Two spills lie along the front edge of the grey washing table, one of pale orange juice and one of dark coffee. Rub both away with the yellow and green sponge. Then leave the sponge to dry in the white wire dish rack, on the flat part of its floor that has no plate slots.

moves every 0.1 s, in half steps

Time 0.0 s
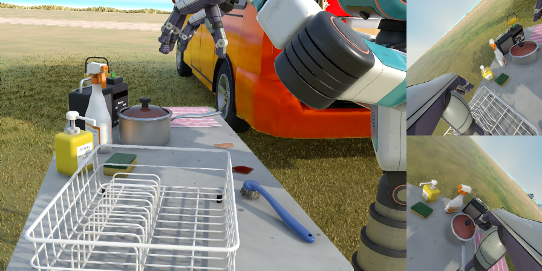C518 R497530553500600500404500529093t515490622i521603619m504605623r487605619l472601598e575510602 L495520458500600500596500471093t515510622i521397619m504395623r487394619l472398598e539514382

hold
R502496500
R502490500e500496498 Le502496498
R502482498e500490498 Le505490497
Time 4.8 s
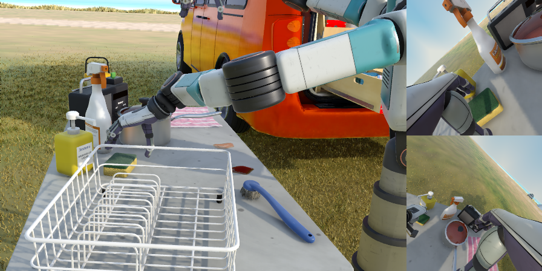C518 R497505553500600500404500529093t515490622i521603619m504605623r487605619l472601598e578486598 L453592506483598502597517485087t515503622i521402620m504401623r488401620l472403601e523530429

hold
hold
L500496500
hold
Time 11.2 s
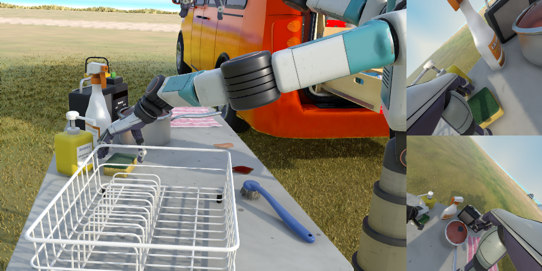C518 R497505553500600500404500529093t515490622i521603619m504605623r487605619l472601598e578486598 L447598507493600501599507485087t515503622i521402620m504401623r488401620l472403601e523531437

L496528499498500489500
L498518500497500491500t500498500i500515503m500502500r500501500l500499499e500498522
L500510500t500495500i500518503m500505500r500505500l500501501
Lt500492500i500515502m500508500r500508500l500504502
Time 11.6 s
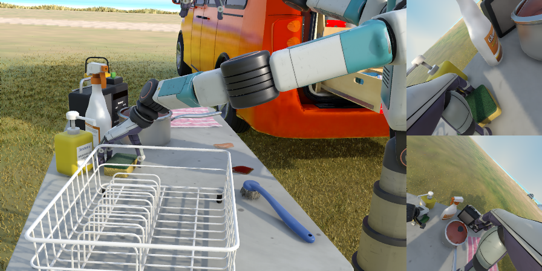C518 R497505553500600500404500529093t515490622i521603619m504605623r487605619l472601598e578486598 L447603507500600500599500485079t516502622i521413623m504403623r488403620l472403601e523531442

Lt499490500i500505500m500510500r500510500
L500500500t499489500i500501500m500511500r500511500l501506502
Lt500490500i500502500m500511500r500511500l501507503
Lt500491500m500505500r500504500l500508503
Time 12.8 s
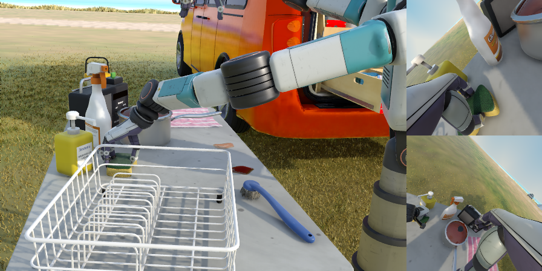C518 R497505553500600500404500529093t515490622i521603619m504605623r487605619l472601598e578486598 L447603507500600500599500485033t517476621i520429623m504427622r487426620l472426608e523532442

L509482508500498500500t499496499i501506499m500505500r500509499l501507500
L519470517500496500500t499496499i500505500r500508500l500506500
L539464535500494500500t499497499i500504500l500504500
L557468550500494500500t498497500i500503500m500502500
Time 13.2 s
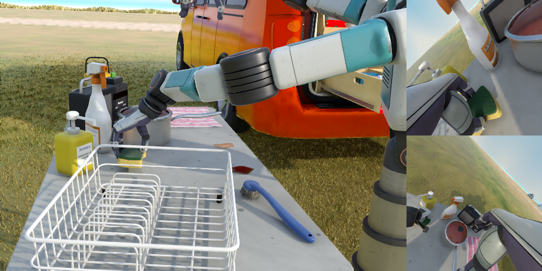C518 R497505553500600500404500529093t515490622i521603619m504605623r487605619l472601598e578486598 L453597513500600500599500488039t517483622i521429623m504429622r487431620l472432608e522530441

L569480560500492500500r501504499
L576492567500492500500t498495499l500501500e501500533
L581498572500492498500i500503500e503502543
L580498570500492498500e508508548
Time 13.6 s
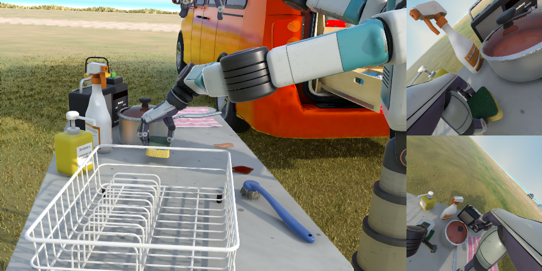C518 R497505553500600500404500529093t515490622i521603619m504605623r487605619l472601598e578486598 L468595526500600500600500494042t517486622i521428623m504429623r488432620l472433608e523530448

L580500570500492500500t499494499i500503500e512510553
L580498570500492500500e513510559
L580498570498492500500e516510563
L578498569500492500500e522510566
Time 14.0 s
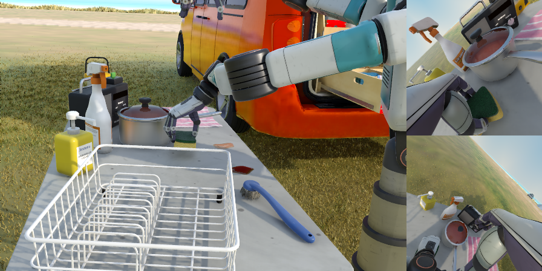C518 R497505553500600500404500529093t515490622i521603619m504605623r487605619l472601598e578486598 L488595543500600500600500501043t517486622i521428623m504429623r488432620l472433608e526532461

L578498569500492500500e525510569
L576500567500492500500i500503499e529510570
L571512560500492500500e534514566
L560522552500494500500e537514559
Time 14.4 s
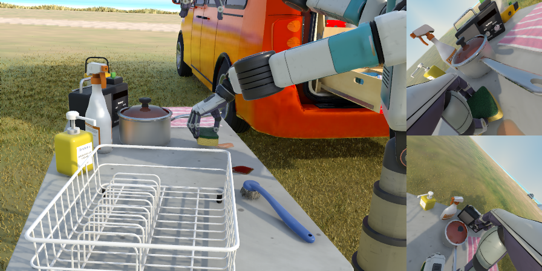C518 R497505553500600500404500529093t515490622i521603619m504605623r487605619l472601598e578486598 L504597558500600500600500507043t517486623i521427623m504429623r488432620l472433608e532535476

L550530543500494500500i500503500
L539532533
L527530523500496500500
L518524515
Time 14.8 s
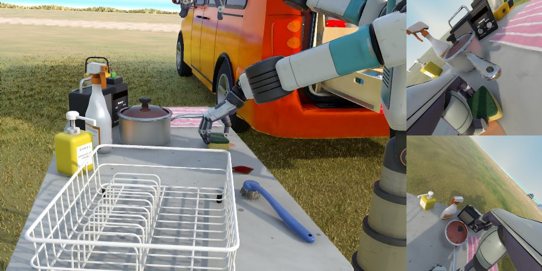C518 R497505553500600500404500529093t515490622i521603619m504605623r487605619l472601598e578486598 L511603564500600500599500510043t517486622i521427623m504429623r488432620l472433608e540539485

L509512508
hold
L504504501
hold
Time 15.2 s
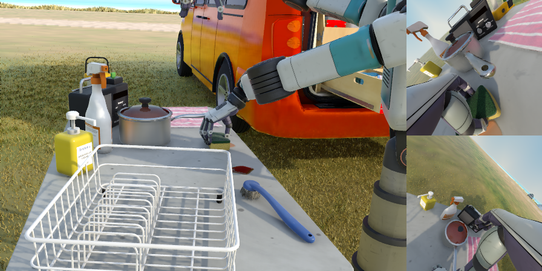C518 R497505553500600500404500529093t515490622i521603619m504605623r487605619l472601598e578486598 L512604565500600500599501511043t517486622i521427623m504429623r488432620l472433608e541539487

L507504497
L518504487
L532504481
L547504487
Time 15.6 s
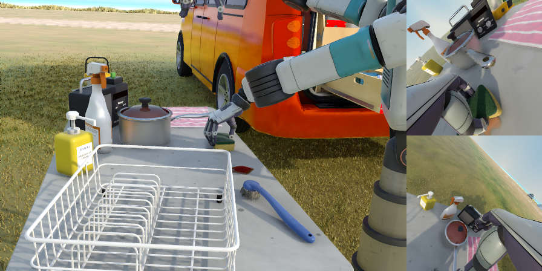C518 R497505553500600500404500529093t515490622i521603619m504605623r487605619l472601598e578486598 L517604563499600500599501511043t518486622i521427623m504429623r488432620l472433608e540541484

L552504502e516526501
L544502517
L526502527
L499502528
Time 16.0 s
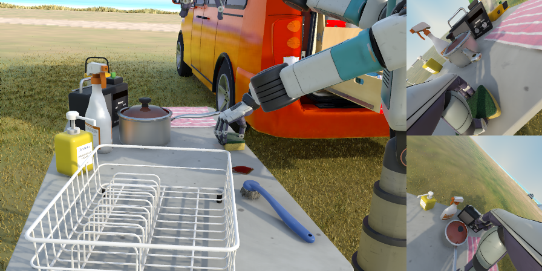C518 R497505553500600500404500529093t515490622i521603619m504605623r487605619l472601598e578486598 L524604567500600500599500511043t517486622i521427623m504429623r488432620l472433608e544544487

L476502524
L456502511
L448502494m500501500
L453502476
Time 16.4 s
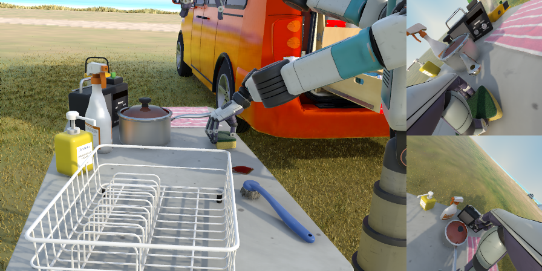C518 R497505553500600500404500529093t515490622i521603619m504605623r487605619l472601598e578486598 L516604568500600500599500510043t517486622i521428623m504429623r488433620l472433608e545542490

L471502469
L499502467r500503500
L525504472
L543504487e498508488
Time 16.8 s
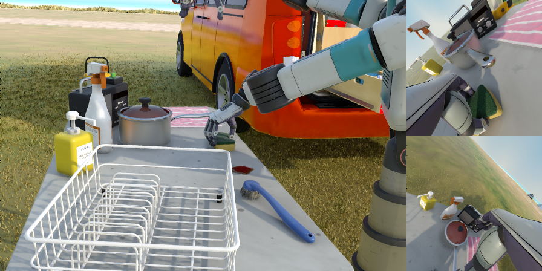C518 R497505553500600500404500529093t515490622i521603619m504605623r487605619l472601598e578486598 L517604563500600500599500511043t518486622i521427623m504429623r488432620l472433608e541543483

L550504502e507504505
L544502517
L526502527
L499504528
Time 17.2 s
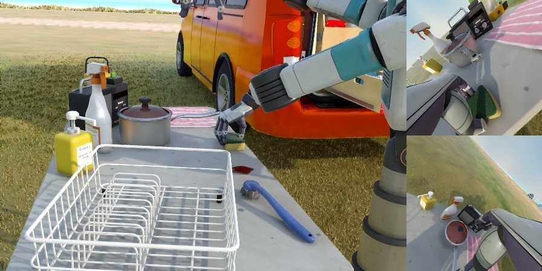C518 R497505553500600500404500529093t515490622i521603619m504605623r487605619l472601598e578486598 L524604567500600500599500511043t517486622i521427623m504429623r487432620l472433608e544544487

L476504522
L456502509
L448502496
L455502478
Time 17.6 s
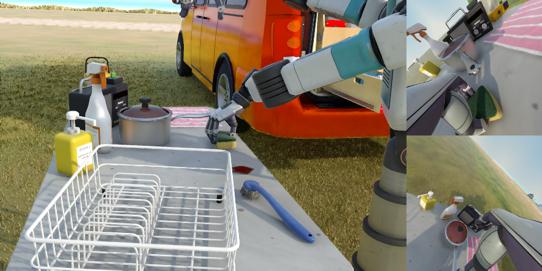C518 R497505553500600500404500529093t515490622i521603619m504605623r487605619l472601598e578486598 L517604569500600500599500510043t517486622i521428623m504429623r487433620l472433608e545542490

L469498465
L487488453
L501480443e461498443
L512474427e453492427
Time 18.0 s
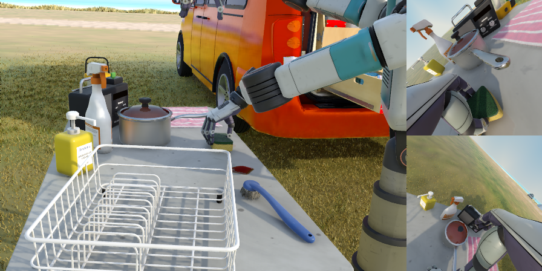C518 R497505553500600500404500529093t515490622i521603619m504605623r487605619l472601598e578486598 L514601558499600500599501511043t518486623i521427623m504429623r487433620l472433608e538542480

L519476412e455492418
L519484406e464498413
L518494404e472504412
L520502404e480508412
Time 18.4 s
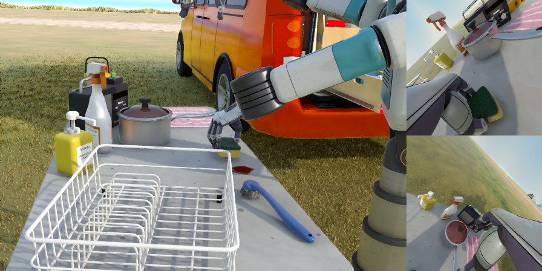C518 R497505553500600500404500529093t515490622i521603619m504605623r487605619l472601598e578486598 L518599540499600500599501510043t518486623i521427623m504429623r487433620l472433608e530542461

L519506408e487508417
L518512416e492506424
L517520424
L512524437
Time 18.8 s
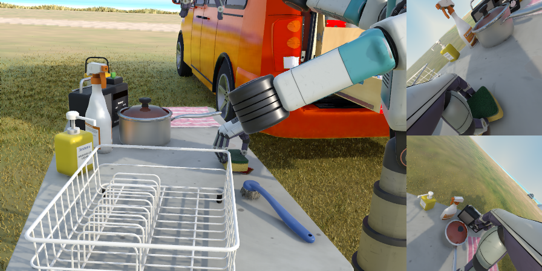C518 R497505553500600500404500529093t515490622i521603619m504605623r487605619l472601598e578486598 L522602521500600500599500510043t518486623i521427623m504429623r487433620l472433608e528544443

L512522451
L522512463
L535506473
L549506488e508512503
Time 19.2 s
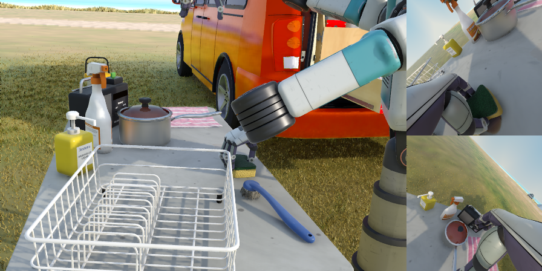C518 R497505553500600500404500529093t515490622i521603619m504605623r487605619l472601598e578486598 L528604512499600500599501511043t518486622i521427623m504429623r487433620l472433608e529546436

L554504503e509514520
L547504520e509516532
L527504531
L499502532
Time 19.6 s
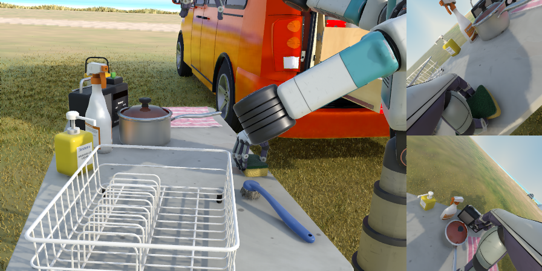C518 R497505553500600500404500529093t515490622i521603619m504605623r487605619l472601598e578486598 L535604515499600500599501511043t517486622i521427623m504429623r487433620l472433608e531549442

L473502526
L453502513
L448502498
L455502480
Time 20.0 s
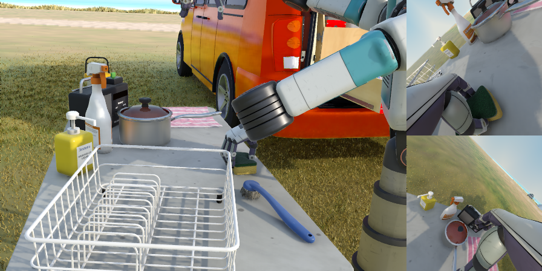C518 R497505553500600500404500529093t515490622i521603619m504605623r487605619l472601598e578486598 L526604518500600500599500510043t517486622i521428623m504429623r487433620l472433608e530547442

L472502471e491486468
L501502470e496492475
L526502476
L546504489
